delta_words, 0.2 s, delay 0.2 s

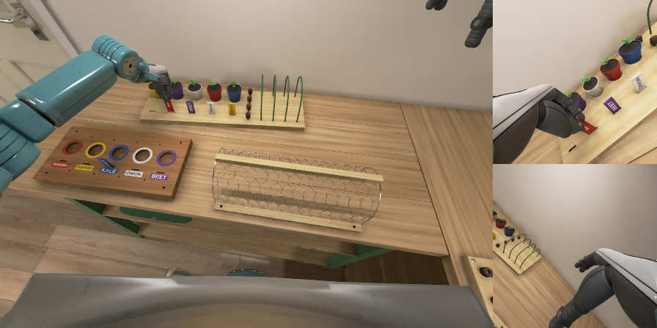R 320 155 362, 0 100 0, 3 0 100, 96, tips 15 -12 123, 21 106 124, 4 106 125. L -258 458 539, 0 100 0, -7 0 -100, 0, tips 15 -41 124, 24 -53 125, 7 -55 125. Base. Head 2 58. Camera 542, 0 85 53, 100 0 0

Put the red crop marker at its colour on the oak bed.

R right 0 L left 55 up 15 near 41 tipaway 1t501494498i499503499m500503499
